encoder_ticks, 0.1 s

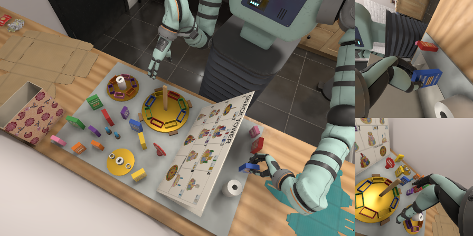R joints 18 -8 3 134 48 -145 52, 402 -199 246, 0 0 -100, 100 0 0, 81, tips 13 -10 103, 18 89 104, 3 90 105. L joints 41 38 -18 60 142 -140 -96, 472 268 143, 23 -44 -87, 90 44 1, 13, tips 13 -25 104, 20 -51 105, 5 -50 105. Torso joints 356. Base. Camera 765 121 825, -37 -23 -90, -61 79 4
2251,1954,2085,3571,2591,402,2644,81,13,-10,103,18,89,104,3,90,105,2510,2475,1839,2730,3659,460,958,13,13,-25,104,20,-51,105,5,-50,105,356,0,0,2048

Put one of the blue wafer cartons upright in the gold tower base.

2251,1955,2085,3571,2591,403,2644,81,13,-10,103,18,89,104,3,90,105,2453,2549,1849,2933,3714,535,1090,0,14,-36,100,19,-45,103,5,-43,102,356,0,0,2048
